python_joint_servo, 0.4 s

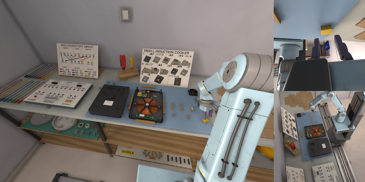R joints 12 29 -2 110 -37 70 -52, 451 -149 57, -35 -21 -91, 51 -86 0, 37. Torso joints 404. Base. Camera 23 198 599, 74 12 -67, 16 -99 0
arm.servo_j([0.209, 0.504, -0.033, 1.922, -0.652, 1.226, -0.903])
arm.gripper.move(0.037)
torso.move(0.404)
base.move(0.000, 0.000, 0.000)

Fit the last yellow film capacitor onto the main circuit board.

arm.servo_j([0.199, 0.525, -0.047, 1.891, -0.644, 1.287, -0.865])
